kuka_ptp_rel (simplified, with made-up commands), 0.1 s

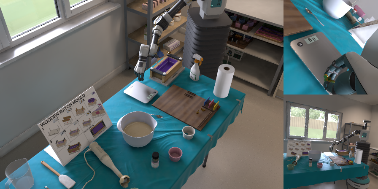R joints 6 50 65 43 -43 12, 415 -651 66, 0 0 -100, 89 -46 0, 8, tips 15 33 125, 24 55 126, 6 56 125, -10 43 56, -22 42 51. Torso joints 407. Base. Camera 2090 -914 1434, -73 11 -67, 15 99 0

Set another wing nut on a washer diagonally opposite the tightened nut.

PTP_REL {A1 -1.92, A2 -0.42, A3 5.55, A4 -5.96, A5 -4.32, A6 9.74}
GRIP(0.0)
